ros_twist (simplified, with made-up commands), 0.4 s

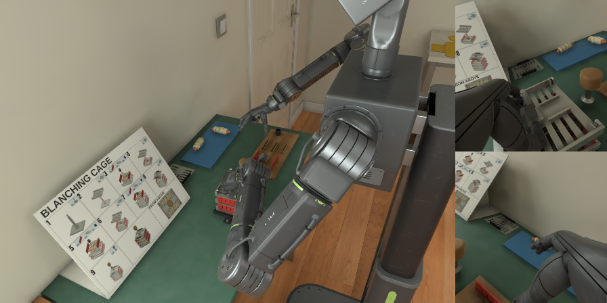R 449 -261 132, 6 36 -93, 97 18 14, 81, tips 13 -11 103, 20 89 104, 5 90 105, -8 34 55, -18 33 50. L 398 2 85, 1 -42 -91, -100 -2 0, 10, tips 16 -23 91, 15 -53 92, 5 -38 53, -8 -36 47, -18 -35 43. Base. Camera 15 759 855, 38 -71 -59, -90 -44 -5

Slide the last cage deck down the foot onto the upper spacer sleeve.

right_twist: {linear: {x: 0.000, y: 0.000, z: 0.000}, angular: {x: 0.00, y: 0.00, z: 0.00}}
right_gripper: {position: 0.056}
right_thumb: {thumb_x: 0.000, thumb_y: 0.047, thumb_z: 0.002}
right_index: {index_x: 0.001, index_y: -0.035, index_z: 0.003}
right_middle: {middle_x: 0.000, middle_y: -0.037, middle_z: 0.001}
right_ring: {ring_x: 0.000, ring_y: 0.000, ring_z: 0.000}
right_little: {little_x: 0.000, little_y: 0.000, little_z: 0.000}
left_twist: {linear: {x: 0.000, y: 0.000, z: 0.003}, angular: {x: 0.00, y: 0.00, z: 0.00}}
left_gripper: {position: 0.011}
left_thumb: {thumb_x: -0.002, thumb_y: 0.024, thumb_z: 0.010}
left_index: {index_x: -0.003, index_y: -0.024, index_z: 0.010}
left_middle: {middle_x: 0.000, middle_y: 0.000, middle_z: 0.000}
left_ring: {ring_x: 0.000, ring_y: 0.000, ring_z: 0.000}
left_little: {little_x: 0.000, little_y: 0.000, little_z: 0.000}
cmd_vel: {linear: {x: 0.000, y: 0.000}, angular: {z: 0.000}}
